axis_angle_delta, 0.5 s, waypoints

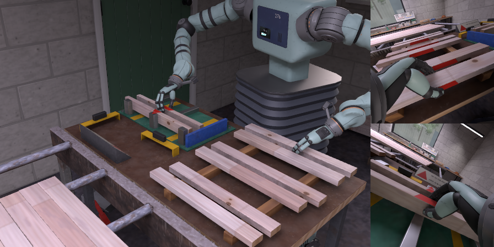R 494 -119 58, 24 40 -88, 94 13 32, 20, tips 11 22 104, 17 54 105, 3 55 105. L 199 347 43, 21 -52 -83, -95 -30 -5, 40, tips 13 -13 104, 18 -66 106, 3 -66 105. Base. Camera 1069 1177 705, -41 -80 -45, -89 45 1

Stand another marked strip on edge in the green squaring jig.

right position: 0.7 0.4 0.8; rotation: -0.01 -0.95 -0.31 15.6; gripper: 4.9; thumb: 0.2 -1.4 0.0; index: 0.0 1.6 0.0; middle: 0.0 1.5 0.0
left position: -0.1 0.0 0.0; gripper: 2.1; thumb: 0.4 -4.0 -1.6; index: -0.1 2.7 -0.9; middle: 0.0 1.4 -0.5
base: 0.0 0.0 0.0
